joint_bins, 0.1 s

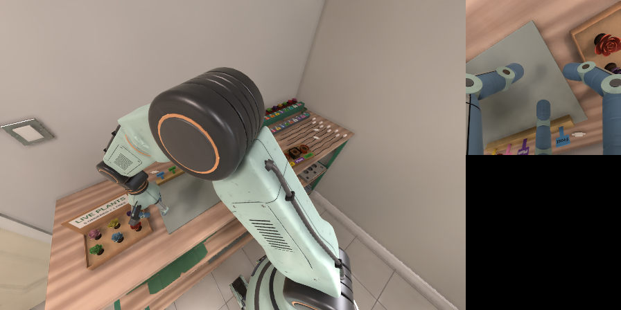R joints -32 25 101 -5 49 3, 410 264 977, 0 0 -100, 84 54 -1, 50, tips 0 -33 147, 29 16 147, -29 17 147. Torso joints 283. Base. Head -33 46. Camera 39 166 1534, 58 -38 -72, -55 -84 0

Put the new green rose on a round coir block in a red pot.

121 135 115 127 134 135 91 128 128 128 128 128 128 128 128 128 128 128 128 128 128 128
